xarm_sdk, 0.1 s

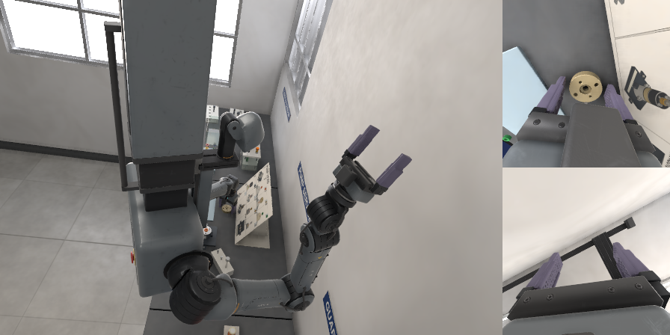R 411 -249 1070, 38 0 92, 3 100 -2, 94. L 453 568 17, 0 1 -100, 64 -76 0, 74. Base. Camera -100 -641 1398, 37 69 -62, 92 -35 17
right.set_servo_cartesian([410.6, -249.5, 1070.2, -1.0, 22.6, -2.3])
right.set_gripper_position(850)
left.set_servo_cartesian([453.2, 568.3, 17.1, -180.0, -0.4, 40.2])
left.set_gripper_position(672)
base.move(0.0, 0.0, 0.0)

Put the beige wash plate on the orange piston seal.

left.set_servo_cartesian([453.2, 568.4, 15.9, -180.1, 0.1, 40.2])
left.set_gripper_position(310)
